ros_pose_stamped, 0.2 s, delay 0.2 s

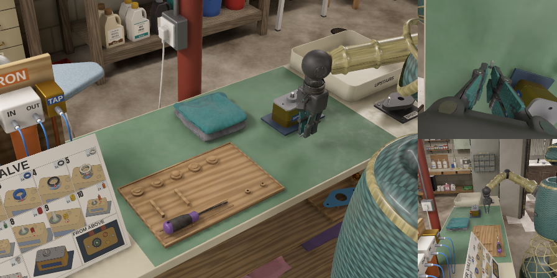R 599 -305 67, 1 -4 -100, 100 -3 1, 9. Base. Camera -243 816 1043, 61 -52 -60, -63 -77 3
pose: {position: {x: 0.5986, y: -0.3049, z: 0.0667}, orientation: {x: 0.717, y: 0.697, z: -0.012, w: 0.017}}
gripper: {position: 0.0095}
base: {forward: 0.0000, left: 0.0000, turn_left: 0.000}

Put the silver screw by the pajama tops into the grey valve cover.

pose: {position: {x: 0.6177, y: -0.3045, z: 0.1140}, orientation: {x: 0.649, y: 0.749, z: -0.080, w: 0.107}}
gripper: {position: 0.0058}
